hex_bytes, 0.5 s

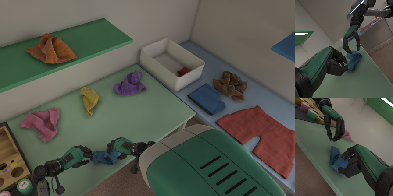R -71 964 528, -32 94 14, -85 -35 39, 31, tips 15 24 124, 21 70 125, 4 70 125, -13 71 122, -28 73 109. L -185 950 490, 42 82 38, -60 57 -56, 5, tips 15 -37 124, 21 -57 125, 4 -57 126, -13 -57 122, -28 -60 109. Base. Camera 1015, 6 72 69, 100 -9 0

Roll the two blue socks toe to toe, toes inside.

80B8377FE8508277DC89A7FE7A98008018578017FF8578017FF8568017FF858801800800800800800800F39800800800800800800800800800800800800800800800800800800
